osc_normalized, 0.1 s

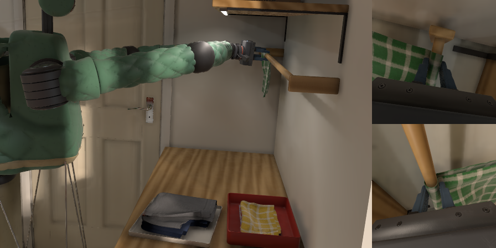R 1027 375 1370, 100 5 -8, -9 2 -100, 24. L 1082 568 1370, 100 4 -5, 5 -1 100, 24. Base. Camera 251 -1641 1529, 19 95 -23, 98 -18 5

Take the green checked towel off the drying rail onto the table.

[-0.005, 0.002, -0.003, 0.011, 0.000, 0.000, 0.61, -0.005, 0.001, 0.002, 0.000, 0.000, 0.000, 0.62, 0.000, 0.000, 0.000]
